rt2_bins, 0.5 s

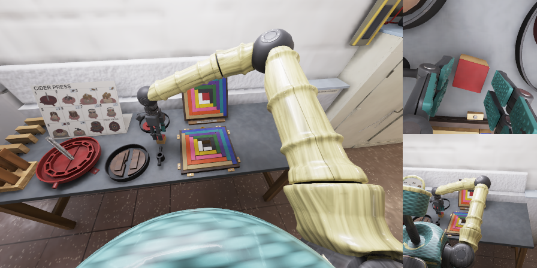R 690 146 778, 0 0 -100, 98 -22 0, 53. Base. Camera 129 -11 1347, 68 -9 -73, -13 -99 0

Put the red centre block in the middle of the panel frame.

0 128 128 115 128 128 128 134 128 128 128
